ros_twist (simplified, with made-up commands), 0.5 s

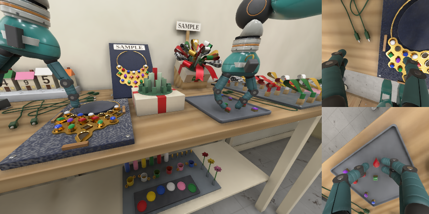R 456 -331 882, 0 0 -100, 49 87 0, 27, tips 0 -23 145, 12 21 146, -12 21 146. L 504 176 932, 0 26 -97, 2 -97 -26, 126, tips 0 75 145, 12 -74 147, -12 -74 147. Base. Head -16 23. Camera 193 -26 1010, 89 -26 -38, -28 -96 0

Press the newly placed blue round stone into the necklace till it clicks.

right_twist: {linear: {x: 0.000, y: 0.001, z: -0.021}, angular: {x: 0.00, y: 0.00, z: -0.03}}
right_gripper: {position: 0.030}
right_thumb: {thumb_x: 0.000, thumb_y: 0.000, thumb_z: 0.000}
right_index: {index_x: 0.000, index_y: 0.000, index_z: 0.000}
right_middle: {middle_x: 0.000, middle_y: 0.000, middle_z: 0.000}
left_twist: {linear: {x: 0.000, y: 0.000, z: 0.000}, angular: {x: 0.00, y: 0.00, z: 0.00}}
left_gripper: {position: 0.126}
left_thumb: {thumb_x: 0.000, thumb_y: 0.000, thumb_z: 0.000}
left_index: {index_x: 0.000, index_y: 0.000, index_z: 0.000}
left_middle: {middle_x: 0.000, middle_y: 0.000, middle_z: 0.000}
cmd_vel: {linear: {x: 0.000, y: 0.000}, angular: {z: 0.000}}
head: {pan: 0.00, tilt: 0.00}
